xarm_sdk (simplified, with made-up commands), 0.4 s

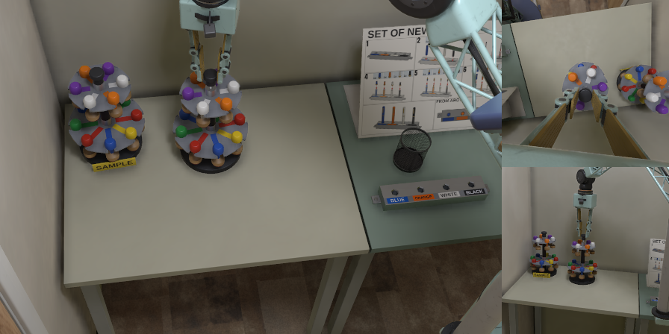R 670 635 1092, 0 0 -100, 27 96 0, 34. Camera -424 761 2296, 55 -12 -82, -15 -99 5
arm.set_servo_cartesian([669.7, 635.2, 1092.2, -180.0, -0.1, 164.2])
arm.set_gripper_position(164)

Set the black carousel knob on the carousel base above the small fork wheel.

arm.set_servo_cartesian([669.8, 635.3, 1079.3, -180.1, 0.0, 164.2])
arm.set_gripper_position(143)
